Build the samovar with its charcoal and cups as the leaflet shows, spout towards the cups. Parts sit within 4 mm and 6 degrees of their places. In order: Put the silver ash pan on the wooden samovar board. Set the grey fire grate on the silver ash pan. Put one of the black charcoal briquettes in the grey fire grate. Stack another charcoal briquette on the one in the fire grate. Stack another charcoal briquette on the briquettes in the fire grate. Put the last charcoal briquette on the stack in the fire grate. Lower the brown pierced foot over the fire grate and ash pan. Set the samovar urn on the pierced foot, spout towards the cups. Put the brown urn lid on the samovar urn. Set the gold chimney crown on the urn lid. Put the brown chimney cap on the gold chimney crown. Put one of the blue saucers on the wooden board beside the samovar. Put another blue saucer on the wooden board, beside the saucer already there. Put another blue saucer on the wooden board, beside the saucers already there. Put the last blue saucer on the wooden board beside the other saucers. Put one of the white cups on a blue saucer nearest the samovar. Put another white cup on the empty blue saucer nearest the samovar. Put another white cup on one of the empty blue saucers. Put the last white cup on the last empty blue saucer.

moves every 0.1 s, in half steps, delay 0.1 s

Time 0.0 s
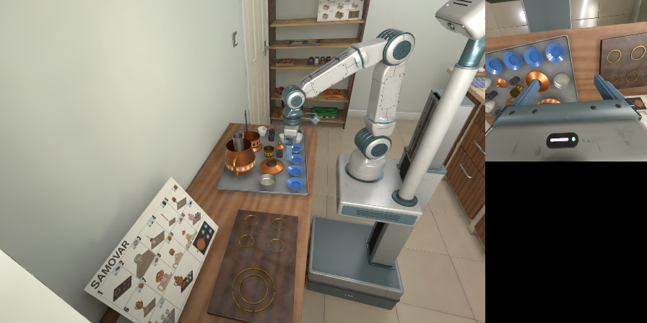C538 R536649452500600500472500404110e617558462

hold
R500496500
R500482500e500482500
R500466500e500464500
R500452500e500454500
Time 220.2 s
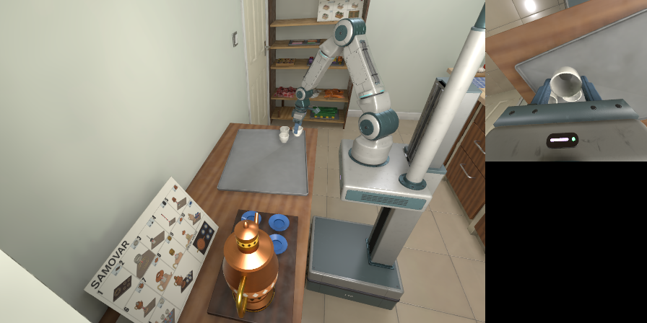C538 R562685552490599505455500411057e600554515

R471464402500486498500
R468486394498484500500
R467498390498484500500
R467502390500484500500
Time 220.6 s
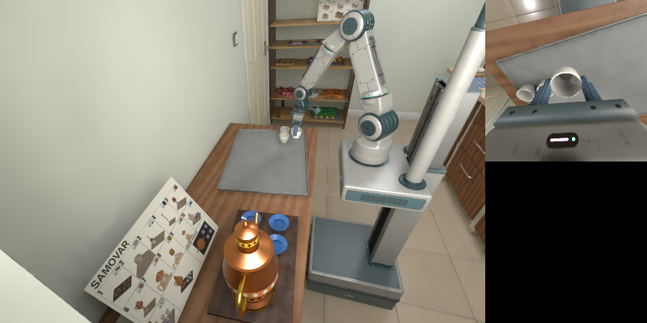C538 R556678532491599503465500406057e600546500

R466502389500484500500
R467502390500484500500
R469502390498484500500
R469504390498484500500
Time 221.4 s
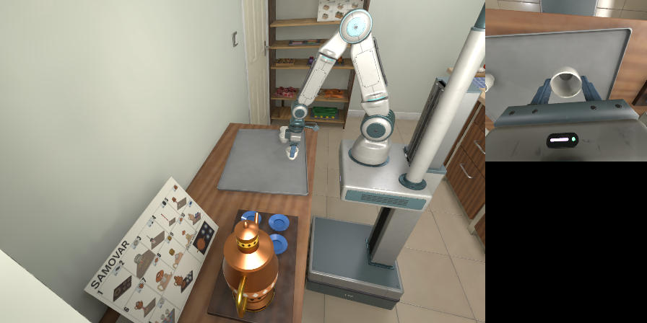C538 R543679486491600502487500401057e590543480

R467502390498484500500
R469502390498484500500
R469502390498484500500
R467502390500484500500
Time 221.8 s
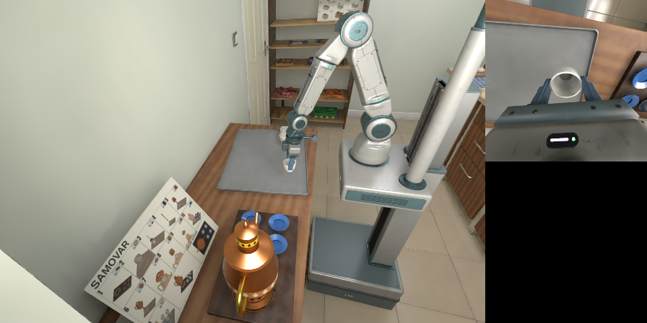C538 R537680463490600500499500400057e585544470

R467502390500484500500
R469502390500484500500
R469502390498486500500
R469502390498484500500
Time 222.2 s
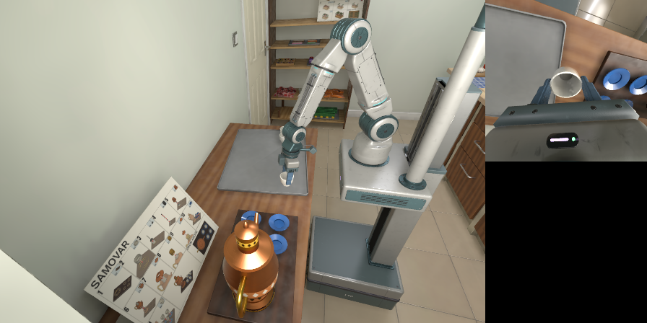C538 R530680440491600500510500401057e579546459

R467502390500484500500
R469502390500484500500
R469502390500484500500e469528458
R469502392498484500500
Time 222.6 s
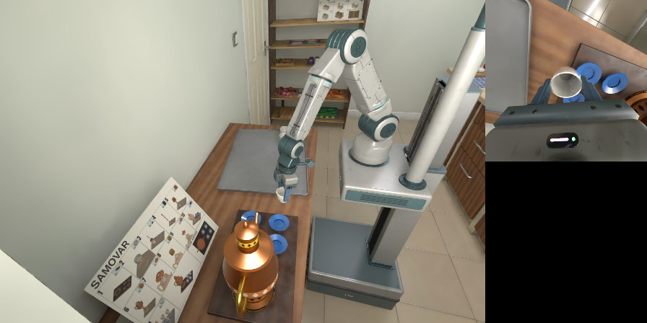C538 R523681417491600498521500402057e573551448

R467502392498484500500
R467502390500484502500
R468502388500484502500
R470504394500486500500
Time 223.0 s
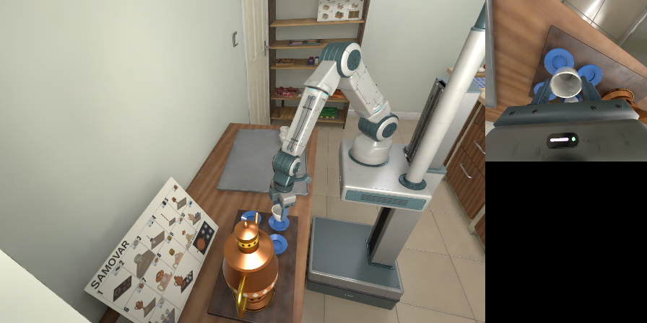C538 R517681394491600498532501405057e567558439

R474518416498488500500
R482532443498492500500
R492536471
R498530490
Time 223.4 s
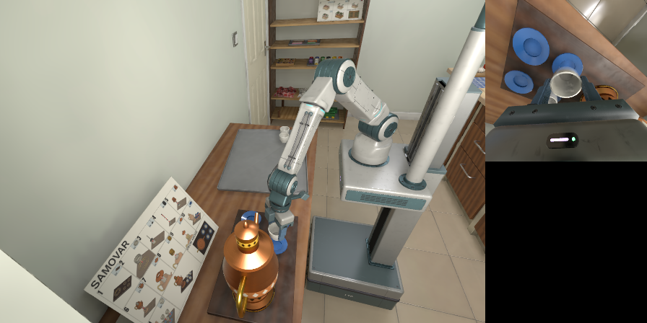C538 R512686378492600497539500408057e561567429

R500518500
hold
hold
hold
hold
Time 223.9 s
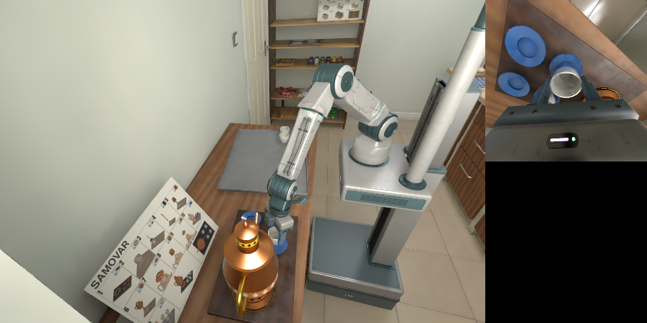C538 R512689378491600496539500408057e559569427

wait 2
R500512500
R500526500500498500500
R500534500
R500530500
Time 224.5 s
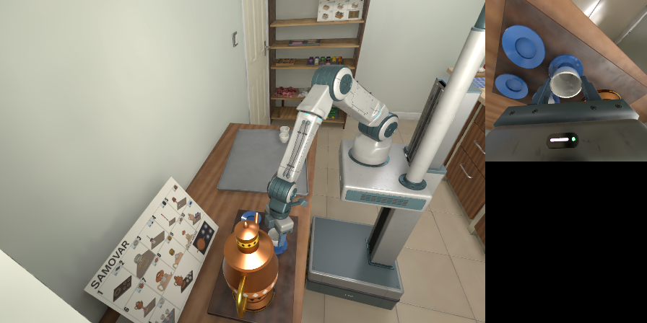C538 R512693378491600496540500408057e559571427

R500524500
R500518500
hold
hold
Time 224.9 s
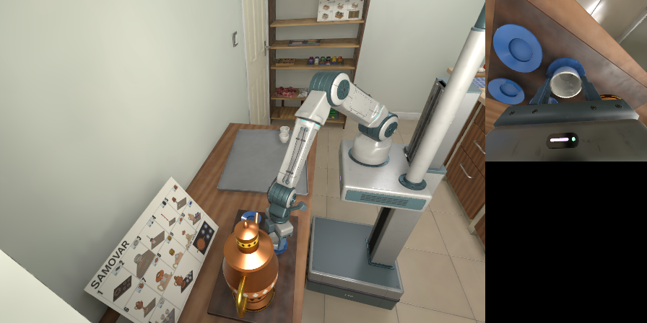C538 R512698378491600496540500408057e557574425

hold
R500500500
hold
hold
R500500500500500500514
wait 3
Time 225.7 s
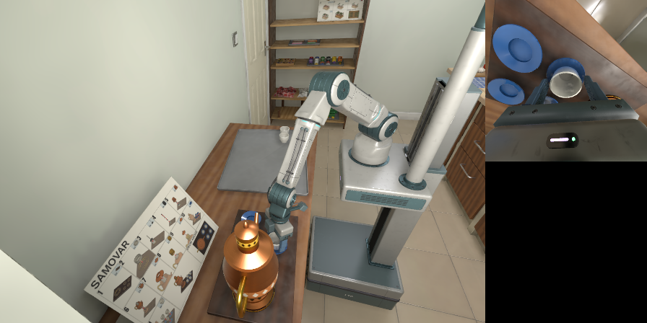C538 R512698378491600496540500408071e557574425

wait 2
R502476502
R504450507500502500500
R509430531500506500500
R514430556500510500500
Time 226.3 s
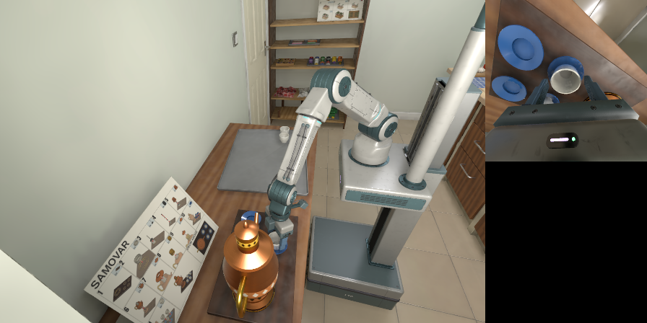C538 R512693378491600496540500408071e559571426

R516450585500514500500
R519476602500518500500
R519494612500520500500
R522498614500520500500
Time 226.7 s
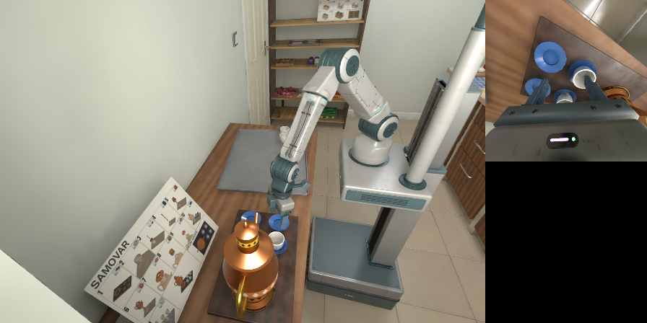C538 R515683394491600497531500405071e565560437

R522500614502520500500
R522500614502520498500
R520498612500520498500
R520498612500520500500
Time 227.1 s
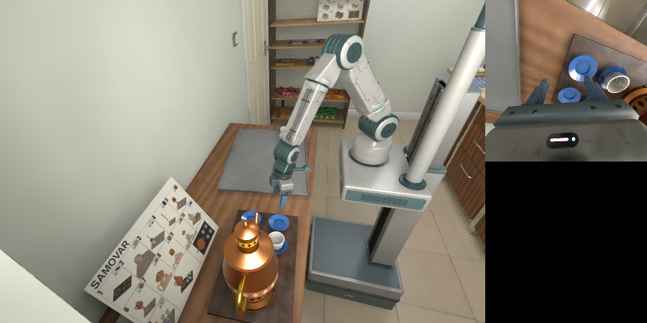C538 R520682417490600499516500401071e570553447

R522498614500520500500
R521498612500520500500
R520498614502520500500
R522500614502520500500
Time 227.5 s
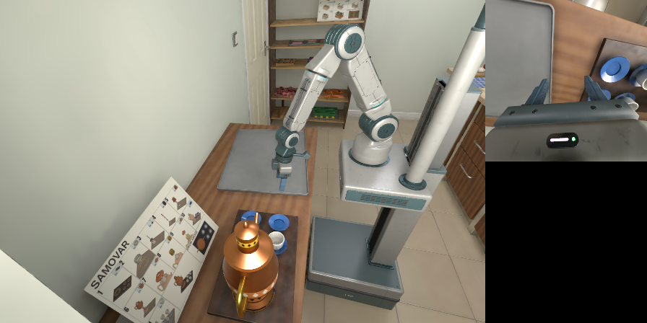C538 R524682441490600499502499400071e574549458

R520498612500520500500
R520498614500520500500
R522498614500520500500
R521498612502520500500
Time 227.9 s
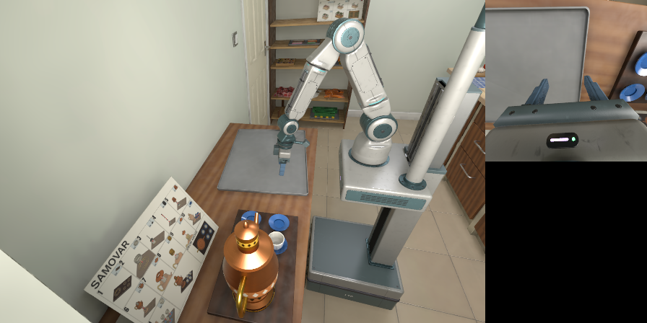C538 R528682465490600501488500401071e578547468

R521498612502520500500
R521500612500520500500
R520500614500520500500
R522498614500520500500
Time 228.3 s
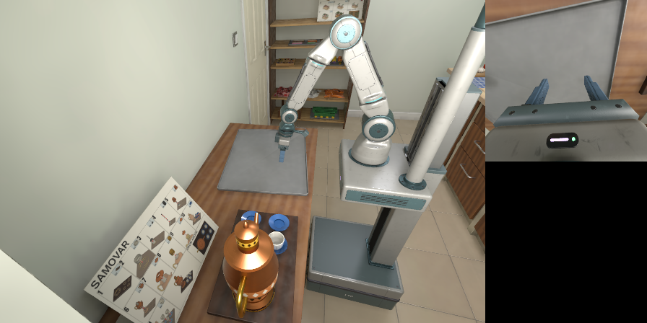C538 R532681488490599502473500404071e582546479

R521498612502520500500e518506557
R521498612502520500500e518510556
R522498614500520500500e515512552
R520498614500520500500e515514550
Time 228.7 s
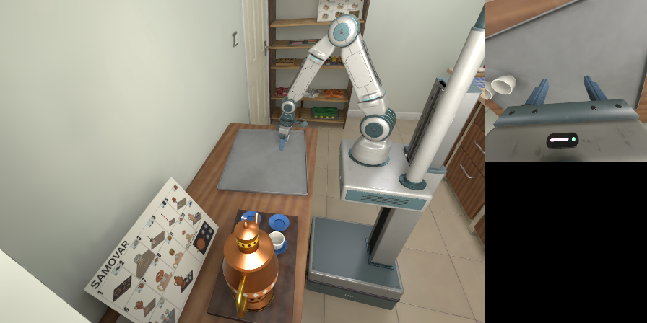C538 R537681511491600504460500408071e585548491

R520498612500520500500
R521498612502520500500
R521498612502520500500
R521498612500520500500
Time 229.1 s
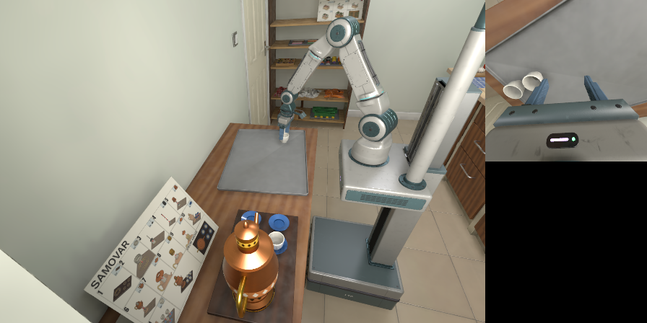C538 R541681535492600505447500415071e588551502

R522498614500520500500
R522498614500520500500
R521498610502520500500
R521502608502518500500
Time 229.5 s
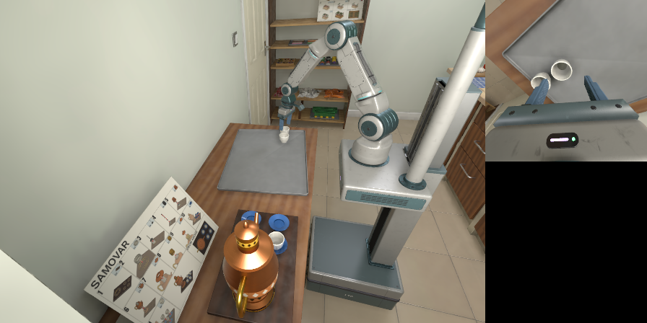C538 R545680558493600506435500424071e590556512

R515516589500514500500
R509530563500512500500
R505534532
R501530512
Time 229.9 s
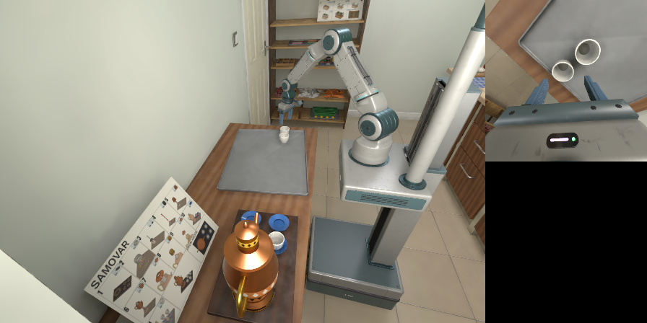C538 R548683577494600506427500431071e590564522

R500518500
hold
R500500498
R500500500
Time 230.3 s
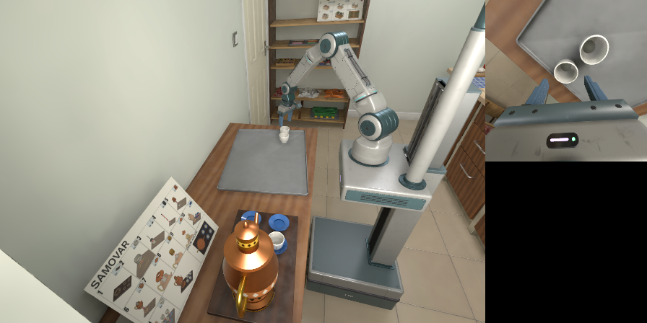C538 R549688578494600507427500432071e589566524

hold
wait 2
R500520500
R498540502
R498554502
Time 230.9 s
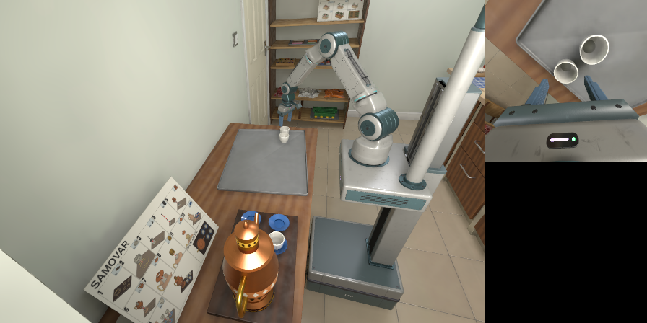C538 R549689578494600507427500432071e588567525

R498552502
R498544500
R498532502
R498516502
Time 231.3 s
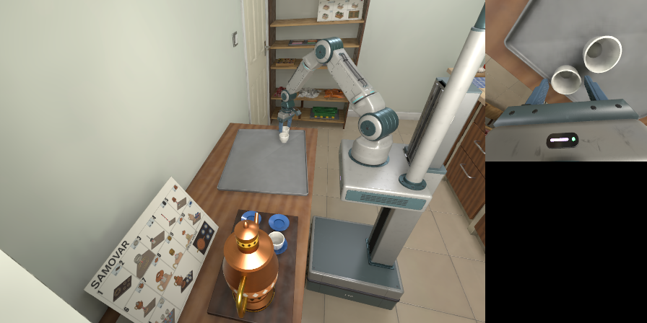C538 R548699579494600507427500432071e586573529

hold
hold
R500498498500500502460
R500500498500500502460
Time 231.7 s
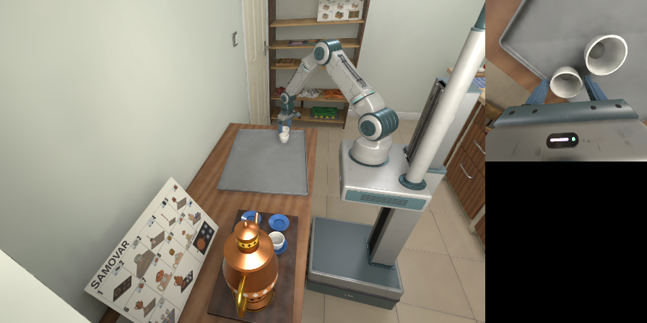C538 R548701579494600507427500432071e585575530

R500500500500500500460
R500500500500500500490
R500500500500500500490
R500500500500500500490
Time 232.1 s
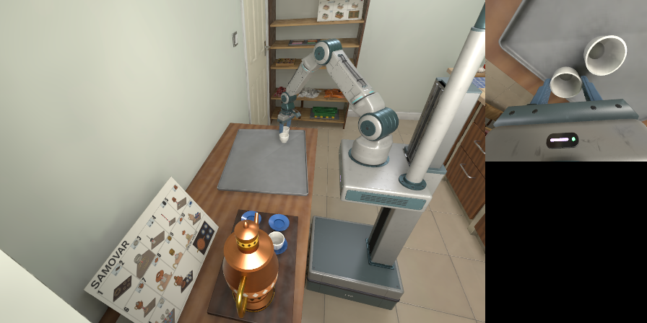C538 R548701579493600507427500432058e585575530

hold
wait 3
R500476500
R500450498
R495422487500498500500
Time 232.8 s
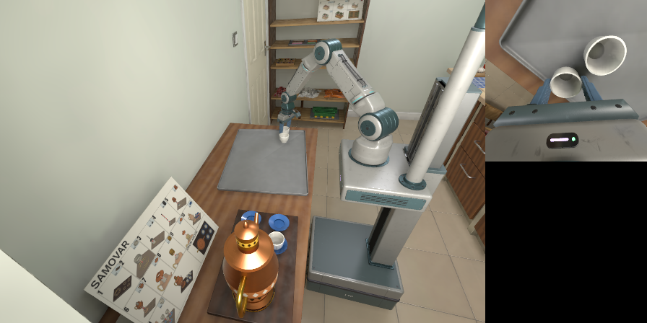C538 R548700579493600507427500432058e586574529

R492410471500496500500
R483412448500492500500
R475428428500490500500
R469452409500486498500
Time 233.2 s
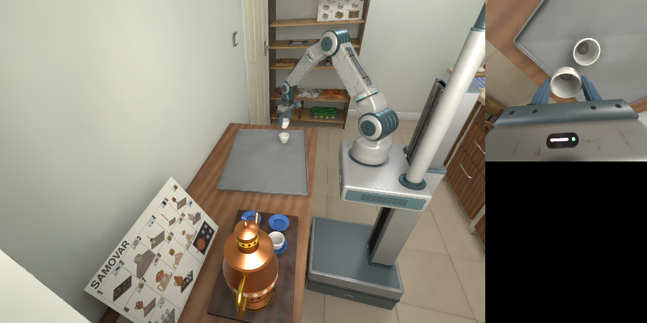C538 R546683573493599507429500430058e589562520

R465472399500484498500
R464486395500484500500
R464492395498484500500
R463492393498484500500
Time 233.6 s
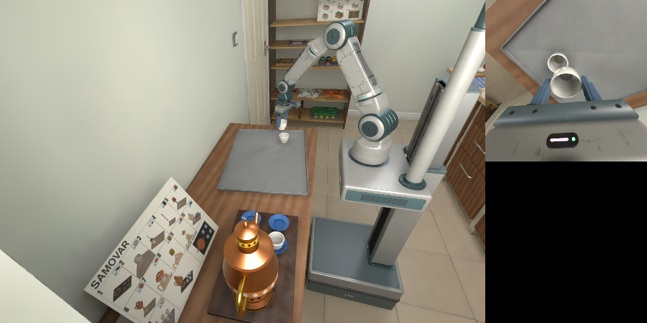C538 R539676553492599507437500423058e588554507

R461492394500484500500
R463492393500486500500
R463492393500486500500
R464492395500484500500
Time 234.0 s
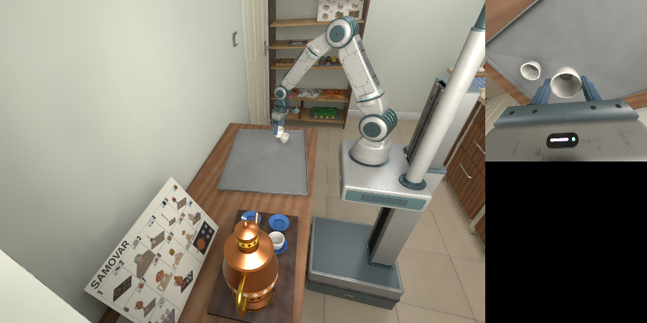C538 R532674531492599506445500416058e586550496

R464492395500484500500
R463492393498484500500e491492465
R463494393498484500500e489496468
R464496395500484500500
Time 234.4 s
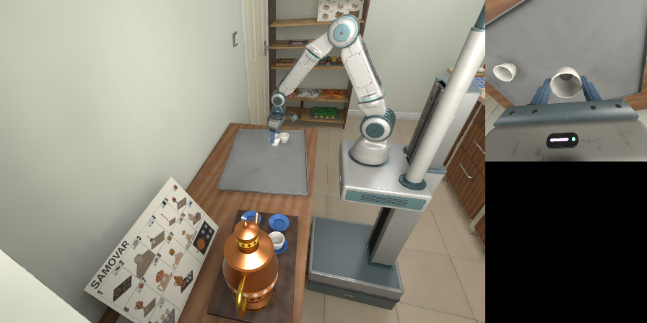C538 R524673509491599505455500411058e584547487

R463496393500484500500
R463498393500484500500
R461500394498484500500
R461504394498484500500
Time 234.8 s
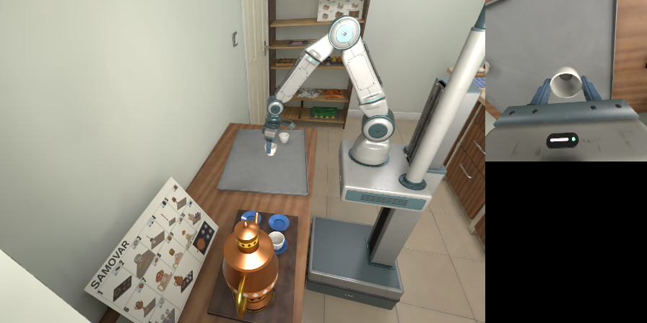C538 R517672487491599504466501406058e580547478

R463506393500484500500
R466508395500484500500
R464508395500484500500
R462512396500484500500
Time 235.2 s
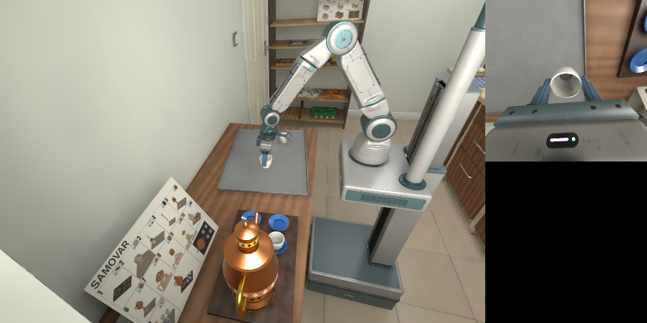C538 R509673465490600503477500403058e574549470

R463514393498484500500
R464516395498484500500
R464516395500486500500
R464518395500486500500
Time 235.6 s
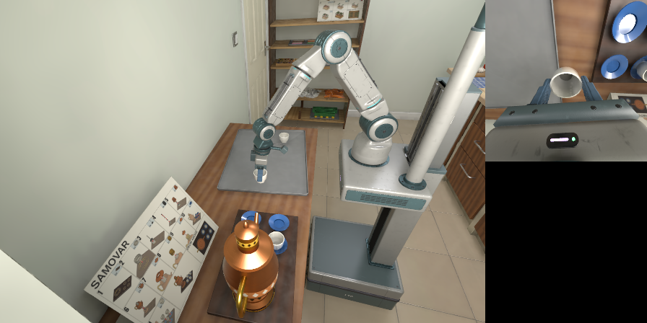C538 R502676443490600501488500401058e566555461

R463518393500484502500
R464516395498484502500
R465518401498484500500
R473530422500488500500
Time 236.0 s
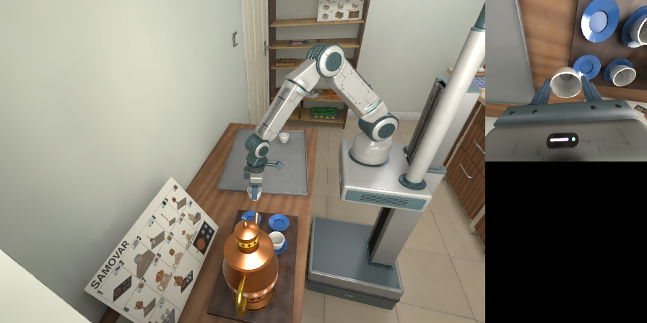C538 R494680421490600500499500400058e558562451

R481540447500492500500
R490540473
R496532493
R500516500
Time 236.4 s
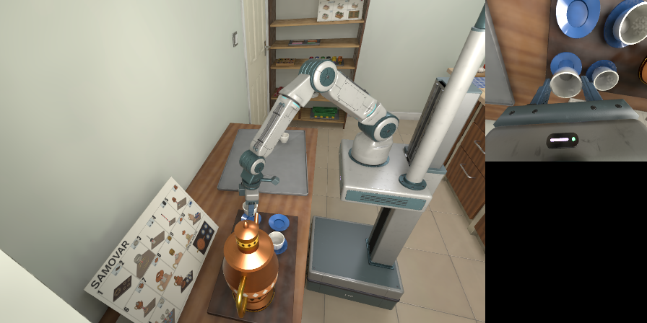C538 R490687408491600500506500400058e552571444

hold
hold
R500500502
hold
hold
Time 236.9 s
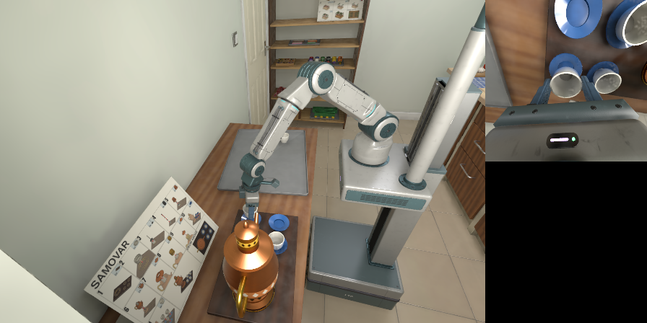C538 R490689409490600500506500400058e551572443

hold
R500512500
R500526500
R500534500e486518501
R500530500
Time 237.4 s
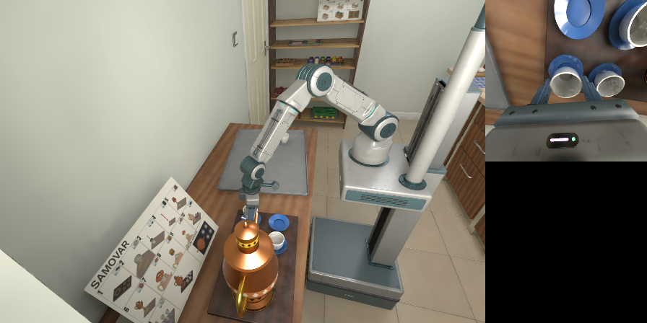C538 R490693409490600500506500400058e550573443

R500524502
R500518502
hold
hold
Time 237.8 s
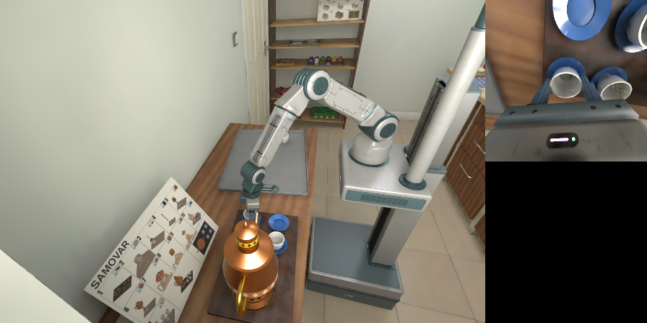C538 R490698409490600500506500400058e548576443

R500500500
hold
hold
R500500500500500500513
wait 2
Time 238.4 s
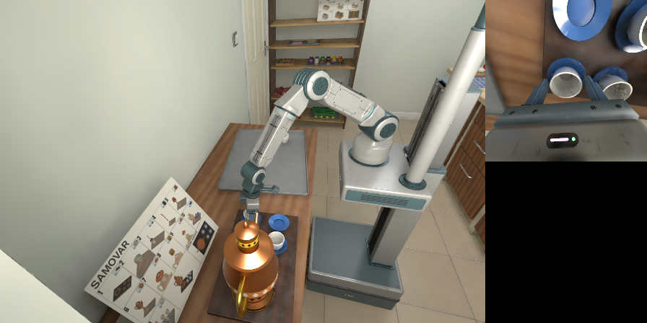C538 R490698409490600500506500400071e548576443

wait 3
R502476502
R506450507
R514428528500502500500
R524428556500506500500
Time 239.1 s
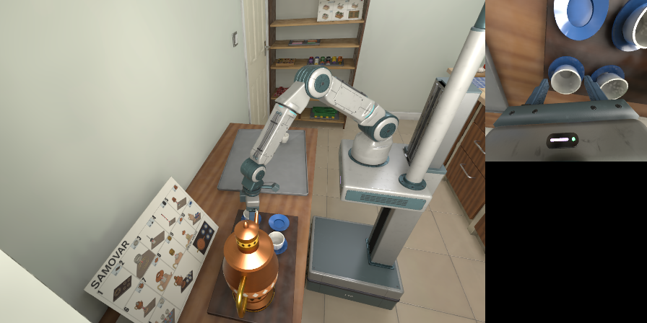C538 R490693409490600499506500400071e550573444

R532450585500510500500
R538478602500512500500
R541496610500512500500
R539498610500512500500
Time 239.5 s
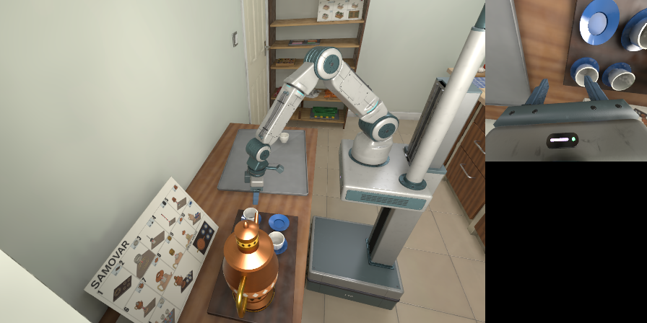C538 R496682425490599500499500400071e558562453

R541498610500512500500
R539498610500512498500
R541498610500514498500
R542498612502514500500
